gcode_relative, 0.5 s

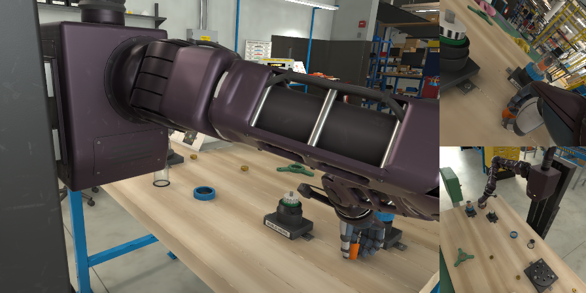R 408 -273 15, 0 0 -100, 100 1 0, 18, tips 13 24 104, 17 54 105, 3 54 105, -10 49 102, -23 50 91. Base. Camera -154 -488 380, 65 70 -29, 74 -67 4

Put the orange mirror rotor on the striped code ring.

G91 G1 X-0.6 Y8.5 Z26.4 A0.1 B0.0 C11.0 S2.6
